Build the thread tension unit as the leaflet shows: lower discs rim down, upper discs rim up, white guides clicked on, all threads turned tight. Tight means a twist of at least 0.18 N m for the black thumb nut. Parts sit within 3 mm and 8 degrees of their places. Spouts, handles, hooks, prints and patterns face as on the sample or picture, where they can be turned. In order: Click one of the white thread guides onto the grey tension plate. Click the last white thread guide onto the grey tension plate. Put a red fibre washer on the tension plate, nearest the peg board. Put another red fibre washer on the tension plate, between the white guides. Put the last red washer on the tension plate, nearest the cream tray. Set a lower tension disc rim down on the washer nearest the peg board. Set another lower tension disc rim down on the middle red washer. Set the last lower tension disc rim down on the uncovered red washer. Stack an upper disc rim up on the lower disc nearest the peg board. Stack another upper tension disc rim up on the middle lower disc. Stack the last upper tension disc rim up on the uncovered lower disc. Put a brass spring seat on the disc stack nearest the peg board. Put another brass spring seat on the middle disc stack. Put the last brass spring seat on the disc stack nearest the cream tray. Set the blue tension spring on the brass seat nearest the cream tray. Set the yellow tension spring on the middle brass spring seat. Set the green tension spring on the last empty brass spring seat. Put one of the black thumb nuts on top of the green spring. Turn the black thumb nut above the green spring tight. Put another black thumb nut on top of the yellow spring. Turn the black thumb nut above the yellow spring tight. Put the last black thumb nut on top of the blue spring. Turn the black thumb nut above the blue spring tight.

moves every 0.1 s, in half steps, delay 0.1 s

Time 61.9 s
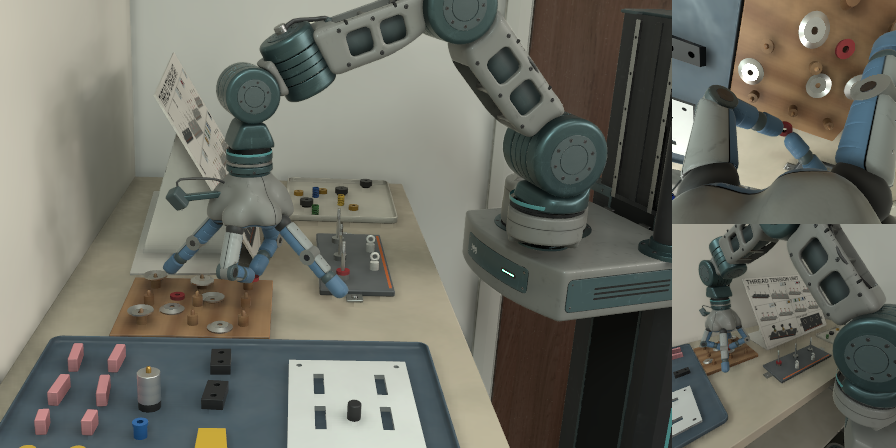C518 R481612526503600498535501594010t500485628i623500639m500514628r376500638e542518546

R587492561
R585490560502502501500
R574488554
R562486547
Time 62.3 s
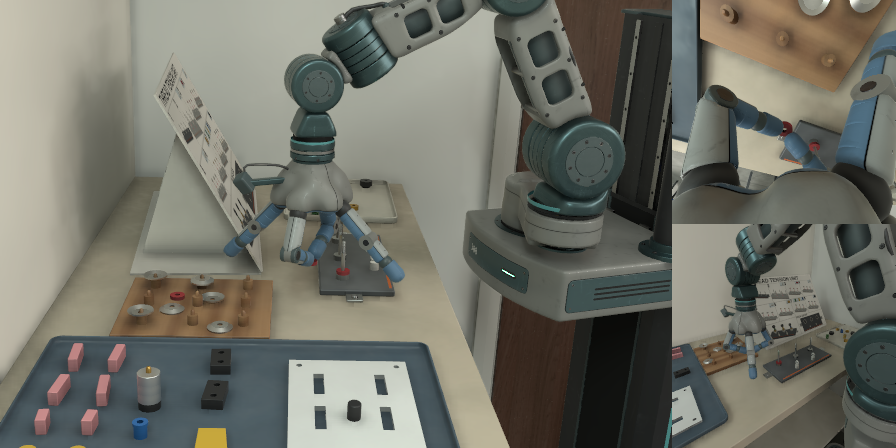C518 R500611539501600498536501593010t500485628i623500639m500514628r376500638e560510551

R540484542
R522482544503502499500
R509482558
R500482577502502501500
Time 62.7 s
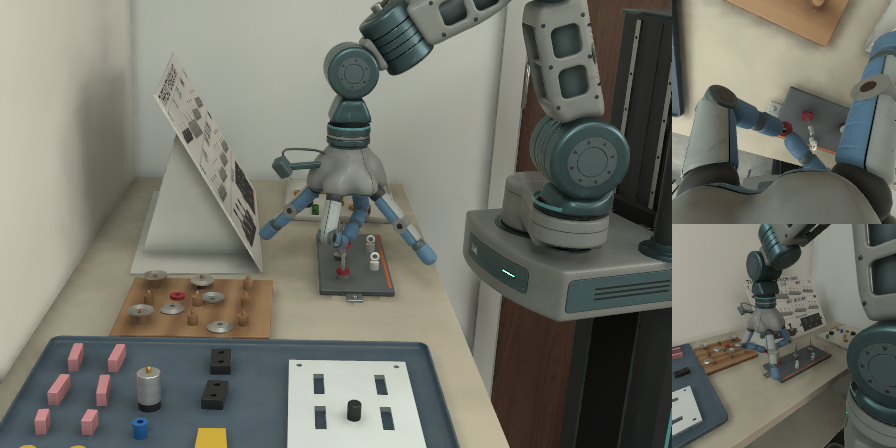C518 R509607548501600499536501593010t500485628i623500639m500514628r376500638e571506555

R494484589
R491488590
R493496580
R494502566502502501500
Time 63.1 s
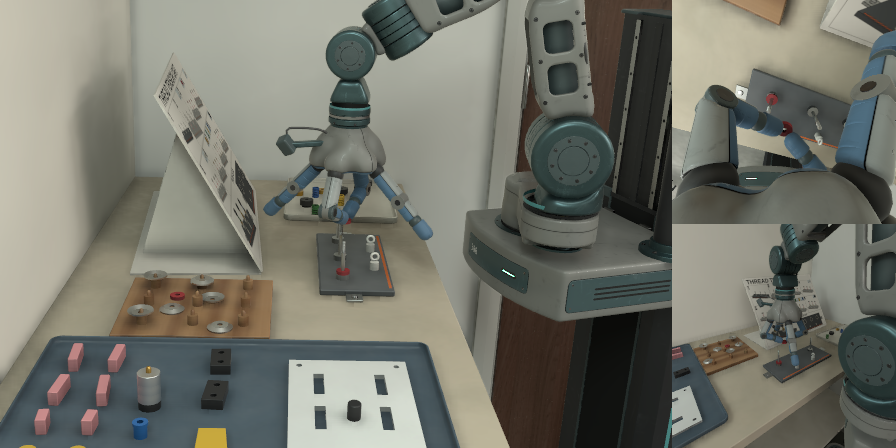C518 R509604566500600499537501593010t500485628i623500639m500514628r376500638e571505558

R496512547
R497518533
R498520518
R499516508
